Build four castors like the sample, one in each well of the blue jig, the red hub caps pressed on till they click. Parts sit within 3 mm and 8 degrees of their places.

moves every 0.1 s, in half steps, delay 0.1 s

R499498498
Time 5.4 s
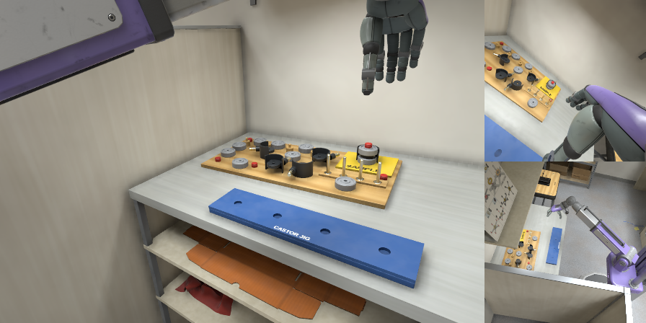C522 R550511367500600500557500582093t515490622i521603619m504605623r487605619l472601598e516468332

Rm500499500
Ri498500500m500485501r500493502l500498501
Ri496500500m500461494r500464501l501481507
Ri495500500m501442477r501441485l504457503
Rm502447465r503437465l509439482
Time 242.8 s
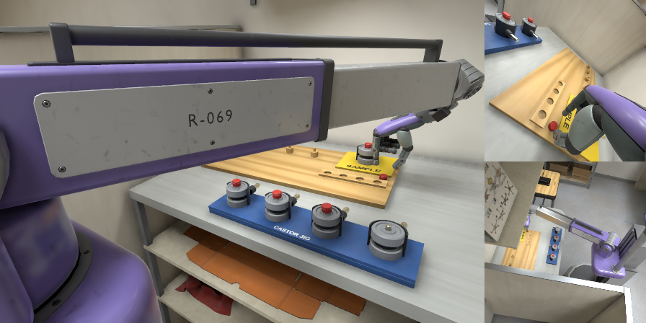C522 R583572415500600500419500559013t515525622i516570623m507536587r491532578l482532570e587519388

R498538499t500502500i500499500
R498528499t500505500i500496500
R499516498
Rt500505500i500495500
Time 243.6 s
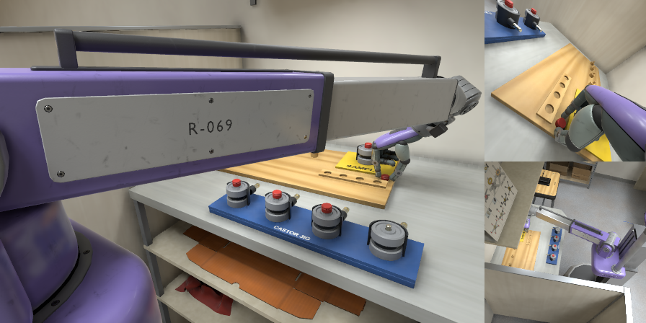C522 R584578415500600500419500559004t515530622i516562622m507536587r491532578l482532570e587525388

Rt500506500
Rt500507499
Rt500507499i500498500
Rt500507499i500495499
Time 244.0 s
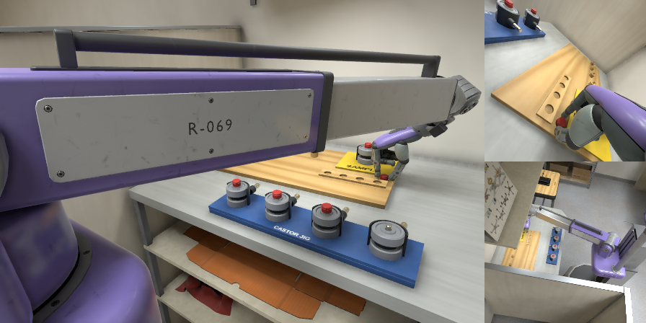C522 R584578415500600500419500559002t515533623i516564623m507536587r491532578l482532570e587525388

Rt500504498i500497499
Rt501508497i501492499m500499497r501499497l501500498
Rt501510496i501491498m500498496r501499496l502499496
Rm500498496
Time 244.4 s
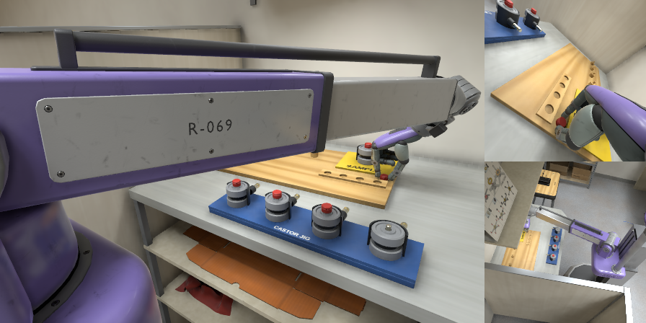C522 R584578415500600500419500559001t515533622i516563622m507535585r492531576l482531568e587525388

Rm500498496r500499496l502500496
Rm500498496r500499496l502500496
R498492499m500498496r500499496
R497476497m500499496r500499496l501499496
R491446482500502500500m500499496r500499496l500499496
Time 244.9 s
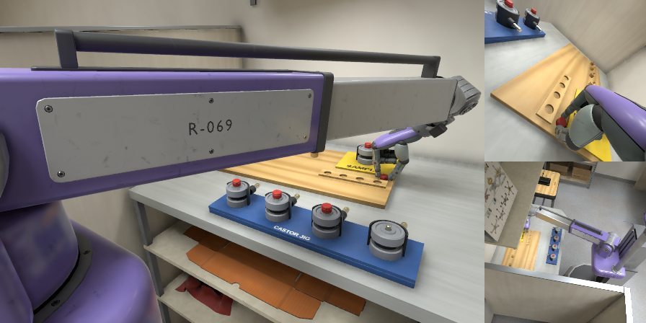C522 R583577415500600500419500559000t515533622i516562622m507532580r492530572l484531563e587523388

R482418457500504500500m500499496r500499496
R467414424500506500500m500499496r500499496l500500498
R453434395501508502500m500499496r500499496l500501498
R443462372501508502500
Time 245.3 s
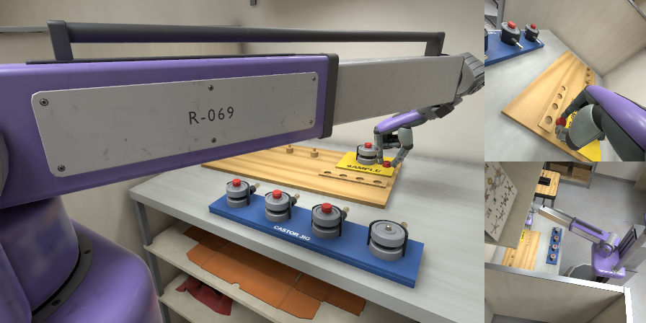C522 R579562404500600500421500561000t515534622i516562622m507532575r492529568l483530559e580510374

R442484367500510500500m500500497r500500497
R443494366498510501500
R441498363498510501500
R445500370498508501500m500501498r499501497
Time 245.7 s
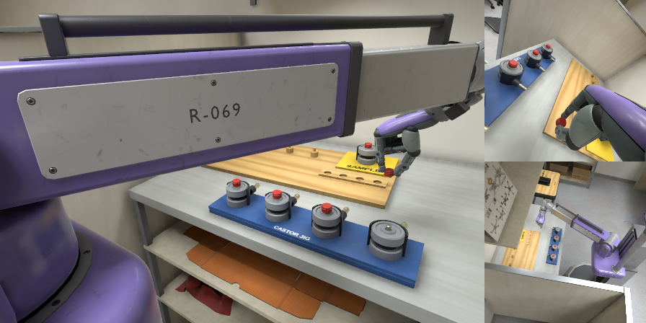C522 R567559377500600501426500567000t515534622i516562622m507531572r492528565l483531557e565508348

R446502376498508501500
R455500392499508502500
R463500415499506502500
R477500444498504501500
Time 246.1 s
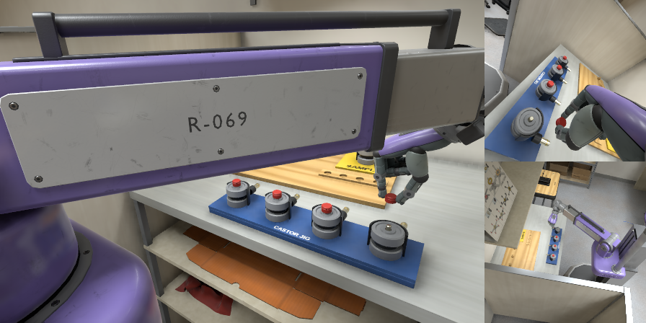C522 R557559354500600501430499571000t515534622i516562622m507532570r492529564l483531557e554508328

R487502468
R494500487
hold
hold
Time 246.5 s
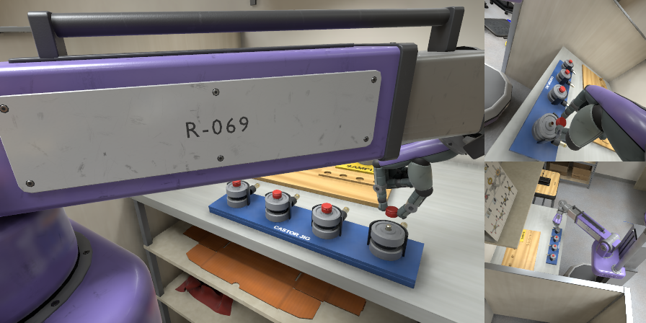C522 R554559348500600500431500572000t515534622i516562622m507532570r492529564l483531557e552508324

hold
hold
hold
R500500500
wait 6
R497504497
R494508493
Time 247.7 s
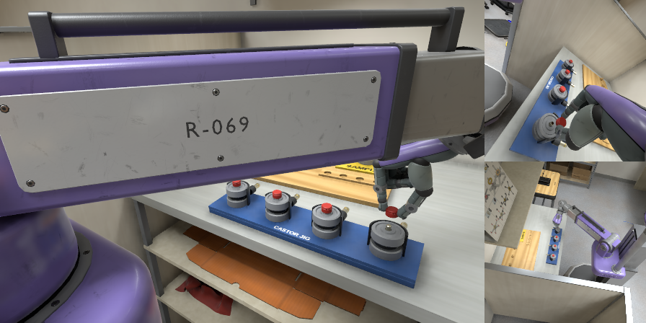C522 R555559348500600500431500572000t515534622i516562622m507532570r492529564l483531557e552509324

R494510491
R494508491
R494506493
R497506495
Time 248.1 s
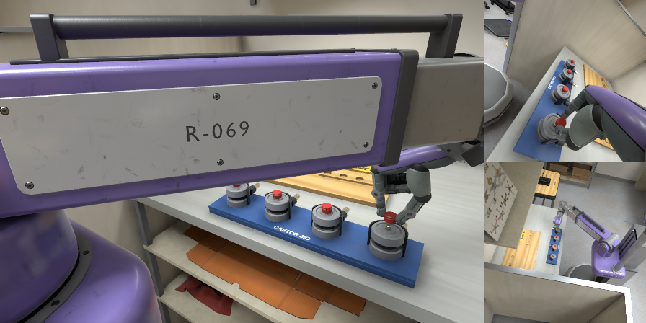C522 R553561347500600500431500572000t515534622i516562622m507532570r492529564l483531557e551510323

R499506498
R500506500
R500506500
R499506498
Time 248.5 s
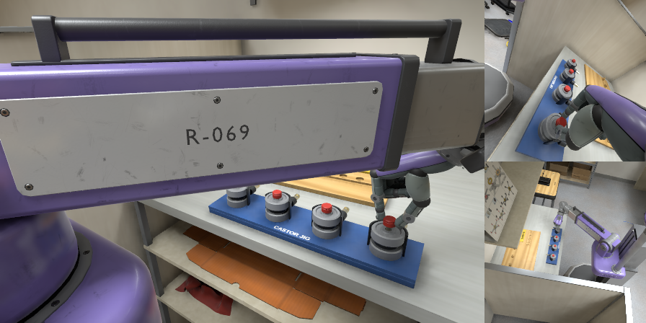C522 R553563347500600500431500572000t515534622i516562622m507532570r492529564l483531557e551512323

R499504498
hold
hold
hold
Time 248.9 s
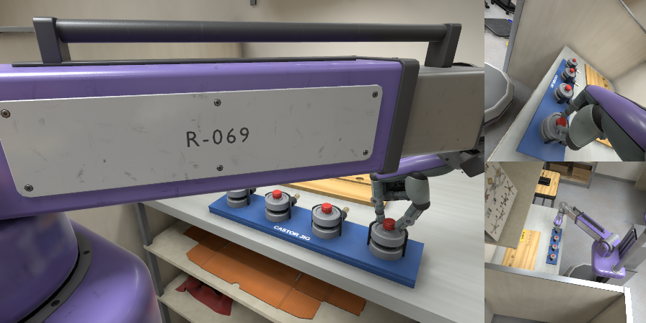C522 R553564346500600500431500572000t515534622i516563622m507532570r492529564l483531557e551512323

R498502501t501504499i501496499r500500499
R498504501t500501500i500501500r500500501l501500500
R500504500t500499500r499500500l500500499
Rr500500499l499500500
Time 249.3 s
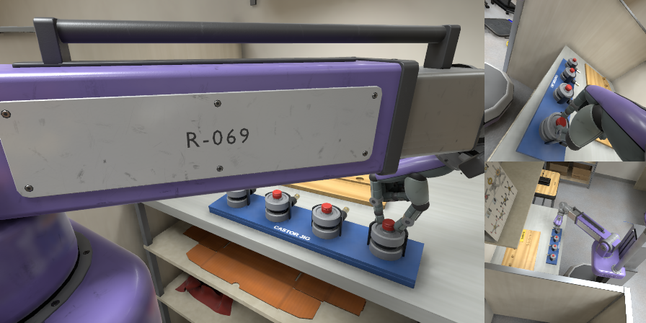C522 R553564346500600500431500572000t515533622i516564622m507532570r492529565l483531556e551513323

Rt500499500i500501500r500500499l500500501
Rt500499500l500500501
Rt500496499i500504500
Rt500496500
Rt500495500m500500504r500500503l500500502
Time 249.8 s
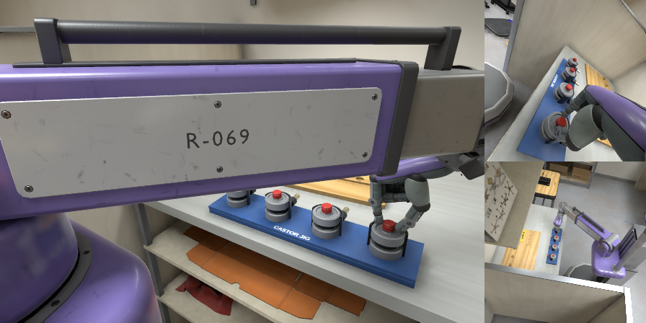C522 R553565346500600500431500572004t515530622i516566622m507532570r492529564l482531556e551513323

R498494501t500496500i499503500m500501507l500500508
R498482501t500497500m500502512r500501509l500500506
R500474500l500501509
R500474500m500501505l500501503
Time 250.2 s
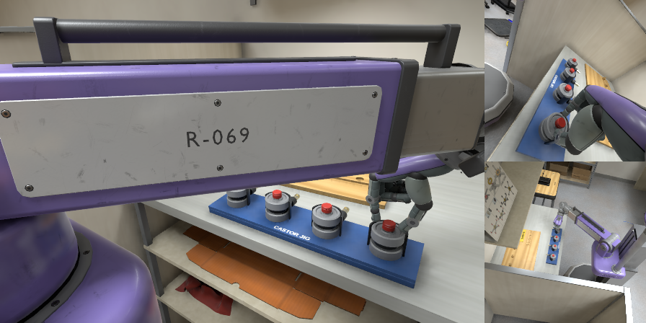C522 R553562347500600500431500572011t515526622i515570622m507533579r492529571l482531562e551510323

R504480507m499501503r499502505l500502506
R508490521m499501503r499501503l500501502
R511496524r499501503l500501505
R507500519m500501503
